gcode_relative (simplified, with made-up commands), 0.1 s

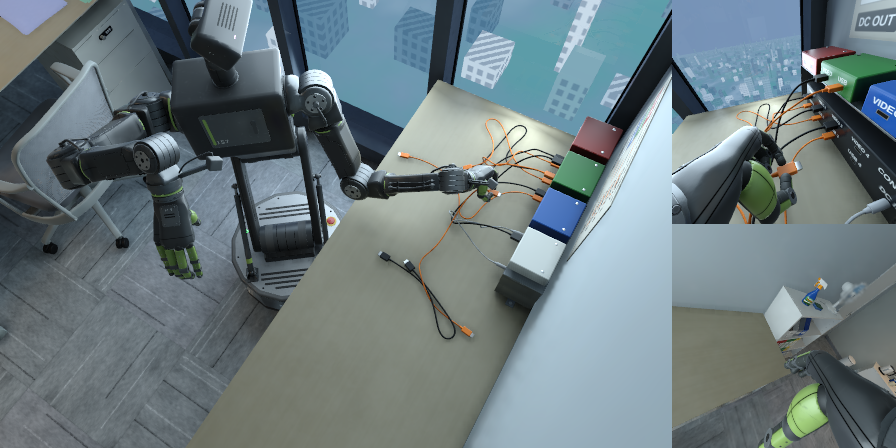R 502 -49 525, 0 0 -100, 100 0 0, 96, tips 15 -12 123, 21 106 124, 4 106 125, -13 107 122, -28 104 102. L 226 704 82, 24 41 -88, 85 -53 -2, 4, tips 18 -33 107, 19 -59 109, 6 -45 62, -11 -42 56, -22 -41 51. Base. Camera 989 278 1526, -45 -3 -89, 9 99 -8

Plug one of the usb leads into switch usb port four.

T2 G91 G1 X5.7 Y12.3 Z-12.3 A0.3 B0.0 C-0.9 S0.0
